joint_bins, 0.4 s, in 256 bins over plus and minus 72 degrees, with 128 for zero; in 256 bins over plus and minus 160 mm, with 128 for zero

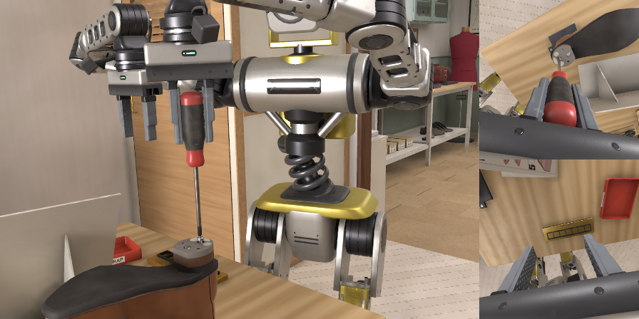R joints 127 63 -103 123 -65 98 -101, 330 -240 333, 0 0 -100, -32 -95 0, 66. L joints 113 -1 -97 49 -68 100 -98, 520 -4 370, 0 0 -100, 53 -84 0, 29. Torso joints 430. Base. Camera 1068 325 470, -88 -42 -21, -42 91 -4

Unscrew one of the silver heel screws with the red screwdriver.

128 128 128 128 128 128 128 153 127 129 127 129 129 127 146 1 128 128 128 128
